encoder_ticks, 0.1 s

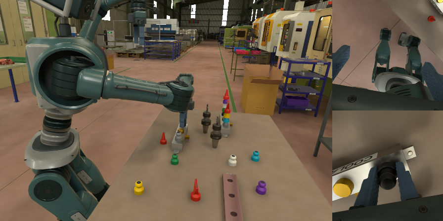R joints 77 5 -85 71 -103 89 -75, 493 28 50, -1 0 -100, 63 78 -1, 26. L joints 157 39 -114 106 -37 98 -120, 314 160 416, 0 0 -100, 0 -100 0, 110. Torso joints 421. Base. Camera 108 -860 457, 30 89 -34, 95 -31 2
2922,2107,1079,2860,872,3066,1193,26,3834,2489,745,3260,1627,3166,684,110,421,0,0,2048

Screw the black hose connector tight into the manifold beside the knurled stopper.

2912,2104,1095,2855,854,3080,1518,21,3833,2489,745,3259,1627,3166,684,110,421,0,0,2048
